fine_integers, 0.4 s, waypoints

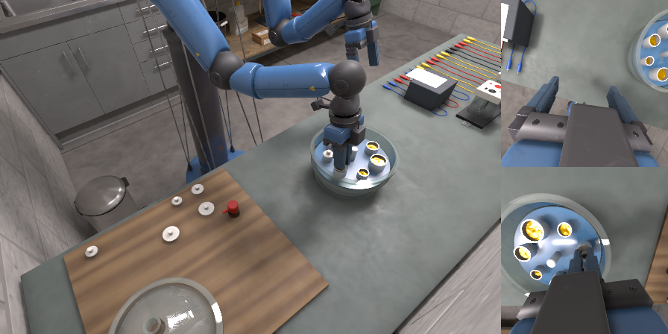R 644 -102 111, 17 -1 -99, -1 -100 1, 11. L 509 209 184, 39 0 -92, 0 -100 0, 94. Base. Camera 850 -601 663, -49 44 -75, 71 70 -5
64414,-10181,11089,31252,-72,2611,1099,50850,20888,18367,-30781,8,-6239,9400,0,0,0

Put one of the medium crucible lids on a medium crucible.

64519,-10157,10585,31254,-74,2646,2599,50845,20894,18366,-30782,8,-6241,9400,7,13,2
